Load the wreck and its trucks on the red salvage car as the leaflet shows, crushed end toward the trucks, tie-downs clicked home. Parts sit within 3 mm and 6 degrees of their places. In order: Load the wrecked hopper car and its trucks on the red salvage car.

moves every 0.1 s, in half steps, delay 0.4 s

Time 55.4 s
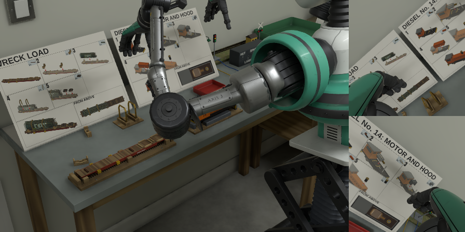C529 R534626647499600500439500580096t515488623i521606624m504606625r487607622l472604602e628610636 L470626566500600501562501421096t515512623i521394624m504394625r488393622l472396602e493630480

hold
R500500498
R497502494494500503500
R491506485489500508500
R486512476480502512500e504508501
R480514465471504517500e504508501
R476514455463506521500e509512503
R472512446453508524500e511518502
R471510436442510526500e511524502
R470498430432514528500e513526502
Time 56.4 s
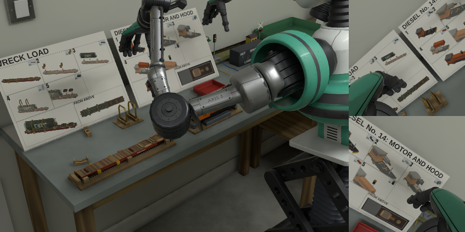C529 R532628643493599489440504580096t515488623i521606624m504606625r487607622l472604602e629612636 L470626566500600501562501421096t515512623i521394624m504394625r488393622l472396602e493630480

R471488424422518528500e514528502
R471474424409522528500e518530501
R474458429399526526500e520534501
R480442441388528520500e518536499
R485428458378530513500e522538498
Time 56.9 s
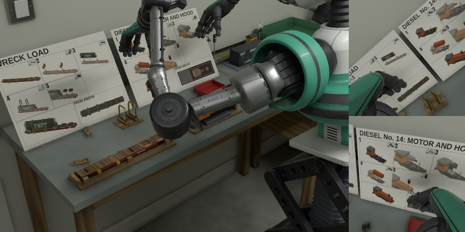C529 R523629626469579446444530577096t515488623i521606624m504606625r487607622l472604602e631617636 L470627566500600501562501421096t515512623i521394624m504394625r488393622l472396602e493631480

R488418480368532509500e526538498
R497410507363530508500e532540496
R512398536362528512500e537544493
R528398568363526516500e545548490
R541414598361526516500e551548489
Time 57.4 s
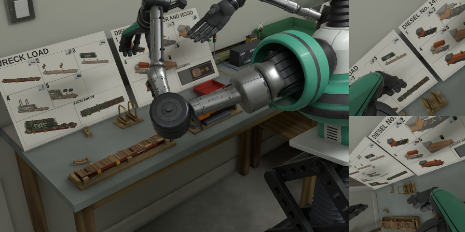C529 R516612609443499418449579535096t515488623i521606624m504606625r487607622l472604602e635625636 L470626566500600501562501421096t515512623i521394624m504394625r488393622l472396602e493630480

R550442623358524513500e553546487
R554478637357522507500e552544483
R557514642356522503500e551540481
R560550636358522500500e551536479
R561584619362520498500
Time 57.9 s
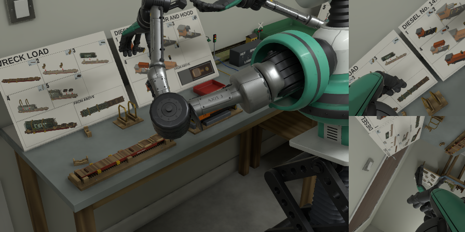C529 R522586627434426489439561450096t515488623i521606624m504606625r487607622l472604602e645635635 L470626566500600501562501421096t515512623i521394624m504394625r488393622l472396602e493630480

R561612595365518495500
R563630568371518492500e549524477
R571622547379522491500e549516479
R584600530391526491500e551506481
R591580513403528490500e552496483
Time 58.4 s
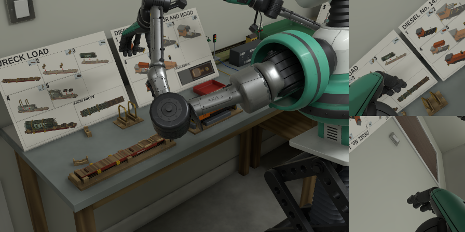C529 R537598664441473576427478435096t515488623i521606624m504606625r487607622l472604602e659643631 L470626566500600501562501421096t515512623i521394624m504394625r488393622l472396602e493630480

R590572494413528489500e548492486
R586564479421528487500e542488487
R580556468429526486500e538486487
R573548463436524485500e533484490
R567542464441524486500e527486493
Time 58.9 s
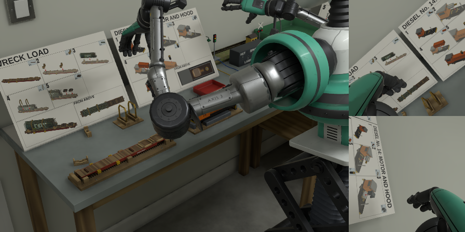C529 R560631672460562568416446500096t515488623i521606624m504606625r487607622l472604602e676646625 L470626566500600501562501421096t515512623i521394624m504394625r488393622l472396602e493630480

R559532465447524487500e522486496
R551524467456522489500e517488495
R544518472466518490500e515490495
R536514475472514491500
R527508481480510491500
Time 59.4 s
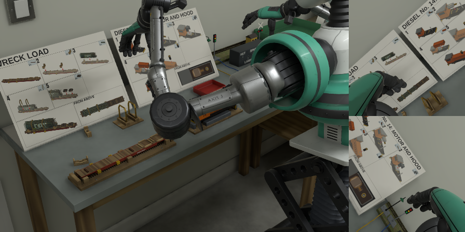C529 R577644663478592533416465541096t515488623i521606624m504606625r487607622l472604602e683643622 L470626566500600501562501421096t515512623i521394624m504394625r488393622l472396602e493630480

R516504487487506494500
R507502495
hold
hold
hold
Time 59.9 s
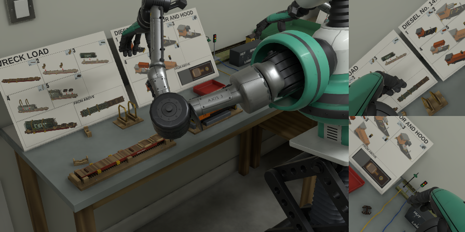C529 R587648656488599510421485559096t515488623i521606624m504606625r487607622l472604602e687640621 L470626566500600501562501421096t515512623i521394624m504394625r488393622l472396602e493630480

Lm500502500
Li498500500m500519499r500511501l500502501
Li496500500m500544485r500542494l502524507
Li495500500m501554462r502563467l506554496
Lm502540457r503550448l507560468
Li498500500m502517470r502522458l505537455
Lm501504488l501510466
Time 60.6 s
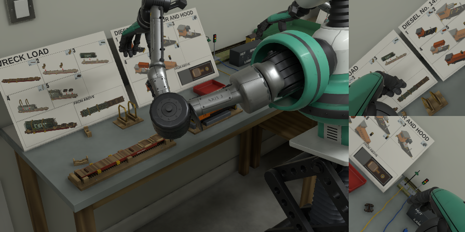C529 R587648655489599508421486560096t515488623i521606624m504606625r487607622l472604602e687640621 L470626566500600501562501421096t515512623i520394624m504407625r487401622l472398603e493630480

Lm500501494l500500486
Li500501500m500500495r500499495l500499494
L492508491500494500500t500494502i500506502
L478520479500484500500t500489501i500511501m500500499
L466534467500474500500t500489501i500515501
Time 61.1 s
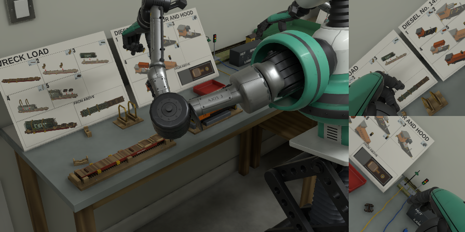C529 R587648655489599509421486560096t515488623i521606624m504606625r487607622l472604602e687640621 L470626566500600501562501421071t515512623i515395624m506457578r490461571l478462564e493630480

L457544461500466500500t500489500i500511500
L452548456500464500500t500489500i500510500
L450550456500464500500t500490500i500504500
L450550456498462500500t500496500i500504500
L450550456498462500500t500501500i499500500
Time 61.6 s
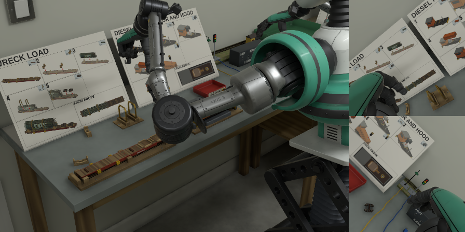C529 R587648655489599508421486560096t515488623i521606624m504606625r487607622l472604602e687640621 L464633560500600501574501433051t515499625i515411626m506457574r490460566l478461560e495630472

L452548456500462500500t500490499i500512499m500500498r500500498l500500499
L452550456500464500500t500499500i500501500m500499500r500500499l501500500
L452550456498464502500t500490499i501509499m500500499l501500499
L450550456498462502500t500503500i500495500m500500501r500500501l501500500
L450550456498462500500
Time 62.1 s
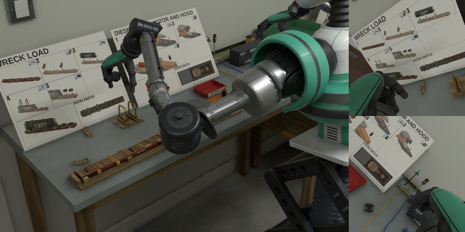C529 R587648655489599508421486560096t515488623i521606624m504606625r487607622l472604602e687640621 L452645550500600501590500457040t515492625i515416626m506457574r490460566l478461560e498630465

L452550456498464500500l500500501
L452550456498464500500
L450550456498462500500
L450548456500462500500
L452548458500464502500
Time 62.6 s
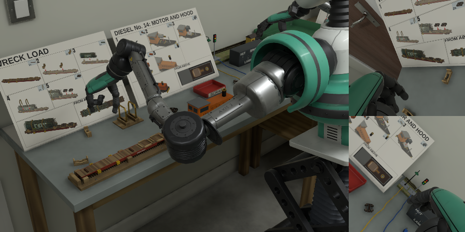C529 R587648655489599508421486560096t515488623i521606624m504606625r487607622l472604602e687640621 L439658538500600501599500489036t515488624i515418625m506457574r490460566l479461559e501635462

L457544461498468502500
L464536468498472500500
L476522480500482500500
L490510492500492502500
hold
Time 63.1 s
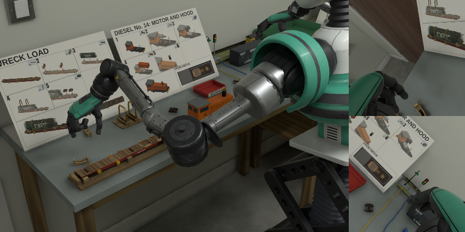C529 R587648655489599509421486560096t515488623i521606624m504606625r487607622l472604602e687640621 L426671527500600501598500522037t515489624i515417625m506457574r490460566l479461560e502638464

hold
hold
L500498500
hold
L500496500
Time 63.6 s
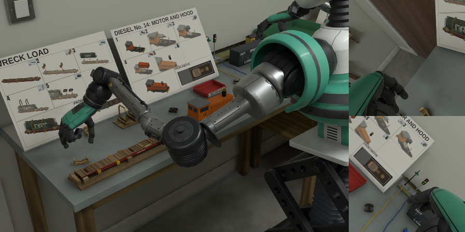C529 R587648655489599509421486560096t515488623i521606624m504606625r487607622l472604602e687640621 L422675523500600500595500533037t515489624i515417625m506457574r490460566l479461560e501640467

hold
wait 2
L498524500
L498548498
L498560498
L496554501500498500500
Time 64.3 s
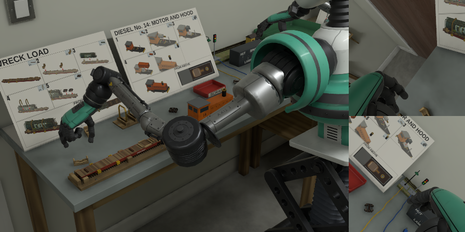C529 R587648655489599509421486560096t515488623i521606624m504606625r487607622l472604602e687640621 L422674523500600500595500533037t515489624i515417625m506457574r490460566l479461560e501640467

L498546500
L500538500
L500522500
L502508500
hold
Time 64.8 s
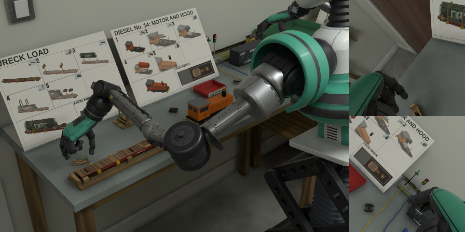C529 R587648655489599509421486560096t515488623i521606624m504606625r487607622l472604602e687640621 L422686523500600500594500533037t515489624i515417625m506457574r490460566l479461560e503644468

hold
Lt500496500i500503500
Lt500494500i500505500
Lt500494500i500505500
Lt500496500i500505500
Lt500497500i500505500
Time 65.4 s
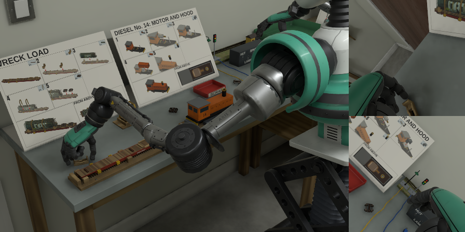C529 R587648655489599509421486560096t515488623i521606624m504606625r487607622l472604602e687640621 L422690523500600500594500533036t515489624i515418625m506457574r490460566l479461560e503646468

Lt500497500i500505500
Lt500496500i500505500
Ll500500499
Lt500490498i501510498m500500497r500500497l500500498
Lt501484497i502516497l501500497
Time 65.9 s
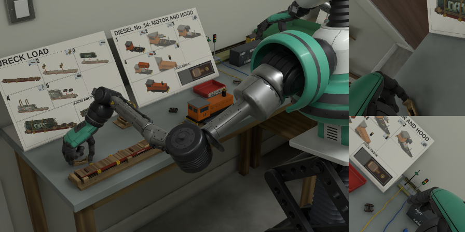C529 R587648655489599509421486560096t515488623i521606624m504606625r487607622l472604602e687640621 L422690523500600500594500533026t515482625i515426626m506457574r490460566l479461560e503646468

L500496500t501483496i502516496m500500497r500500497
L500482500t501482496i502518496m500500497r500500497l501499497
L502466500500502500500m500500497r500500497
L514458502500514500500m500500497r500500497l500500498e499474474
L529460503500526500500m500500497r500500497l500500498
L539468505500534500500
L543476505500538498500m500500497r500499497l500499498
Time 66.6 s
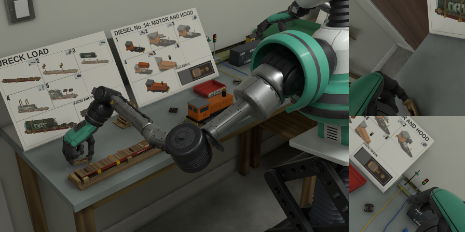C529 R587648655489599509421486560096t515488623i521606624m504606625r487607622l472604602e687640621 L422688523500600500594500533024t515480624i516427625m506456570r490460562l479460556e503645468

L546484506500540498500
L544488507502540498500m500499497l500499498
L543492505502538500500
L543494505500538500500r500499499l500499499
L543498505500540500500
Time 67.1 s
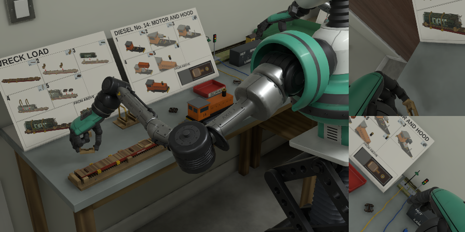C529 R587648655489599508421486560096t515488623i521606624m504606625r487607622l472604602e687640621 L429680524500600500599500511024t515480624i516427625m506456566r490460558l479460553e506639459

L543500505500540498500
L543500505500538498500r499498499
L544500507500538500500
L544500507502540500500
L545500504502540498500
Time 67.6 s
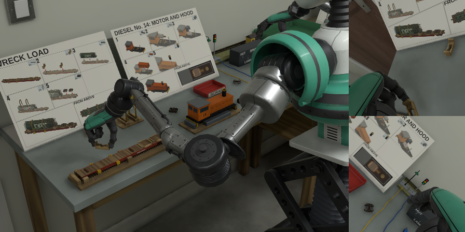C529 R587648655489599508421486560096t515488623i521606624m504606625r487607622l472604602e687640621 L441678526499600500596501472024t515480624i516427625m506455563r490459556l478458551e516645451

L545498504500538498500
L543498505500538500500e520498484
L538498506502534500500
L529500503502528498500
L517500503500516498500
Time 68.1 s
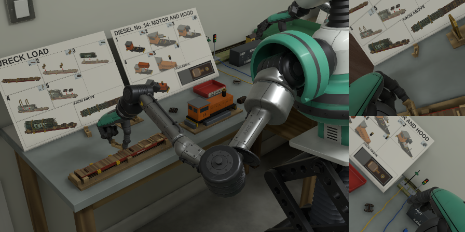C529 R587648655489599508421486560096t515488623i521606624m504606625r487607622l472604602e687640621 L452678527500600500583500444024t515480624i516427625m506455563r490457556l478458551e522648447

hold
hold
hold
L499512504500498502500
L498524511501496506500
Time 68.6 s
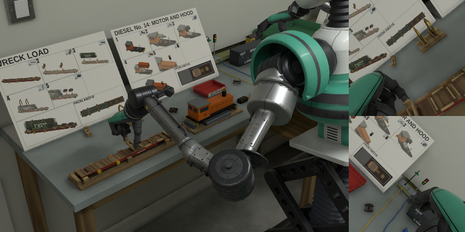C529 R587648655489599509421486560096t515488623i521606624m504606625r487607622l472604602e687640621 L460678528500600500565500424024t515480624i516427625m506455563r490457556l478458551e526648445

L497520509
hold
Lt502482497
hold
L500500500
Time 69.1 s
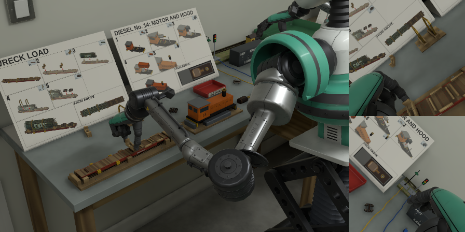C529 R587648655489599509421486560096t515488623i521606624m504606625r487607622l472604602e687640621 L460681529498600500566501425024t515480624i516427625m506455563r490457556l478458551e526649445

L500508500
L500514500502498498500
L500510500
hold
hold
